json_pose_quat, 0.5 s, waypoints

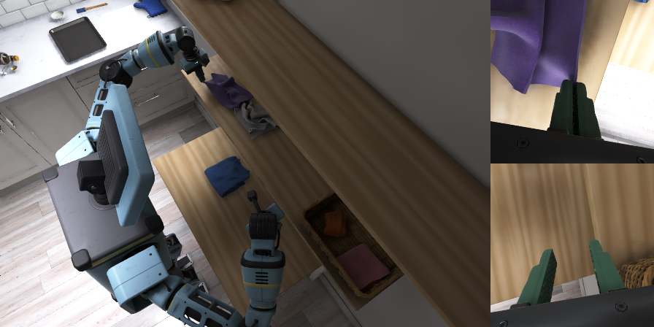R 407 -271 1252, 34 34 -88, 93 2 37, 38. L 531 423 1216, 14 -10 -98, -99 -2 -14, 2. Base. Camera 158 -553 2236, 26 43 -87, 85 -53 -1
{"right": {"position": [0.407, -0.271, 1.252], "rotation": [0.012, 0.654, 0.714, 0.249], "gripper": 0.038}, "left": {"position": [0.531, 0.423, 1.216], "rotation": [0.013, -0.708, 0.701, -0.088], "gripper": 0.002}, "base": [0.000, 0.000, 0.000]}

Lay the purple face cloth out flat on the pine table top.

{"right": {"position": [0.371, -0.271, 1.168], "rotation": [-0.142, 0.651, 0.688, 0.288], "gripper": 0.041}, "left": {"position": [0.415, 0.405, 1.250], "rotation": [-0.019, -0.707, 0.699, -0.108], "gripper": 0.000}}
